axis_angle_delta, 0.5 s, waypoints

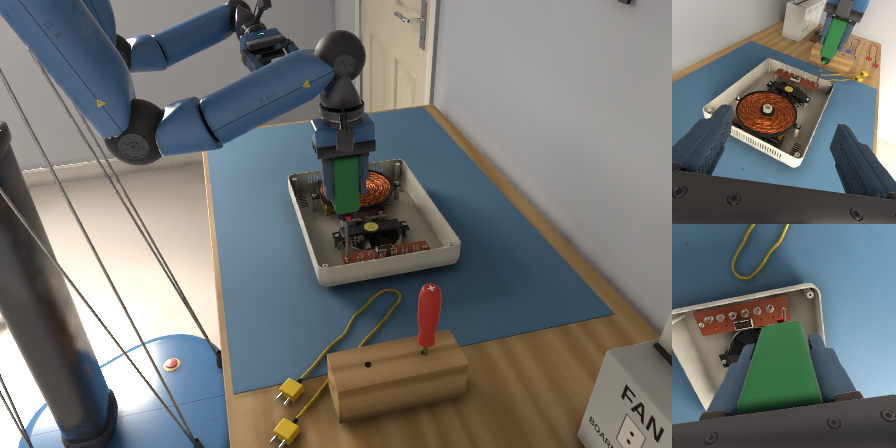R 514 -246 195, 1 0 -100, -100 1 -1, 46. L 485 179 256, 34 -87 -35, -93 -36 -1, 94. Base. Camera 322 -1040 690, 18 80 -57, 97 -24 -3

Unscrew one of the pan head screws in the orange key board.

right position: -0.1 -0.1 -0.7; rotation: -0.07 0.95 0.30 0.3; gripper: 3.6
left position: 0.1 -0.1 -0.1; rotation: 0.40 0.92 0.01 0.1
base: 0.0 0.0 0.0
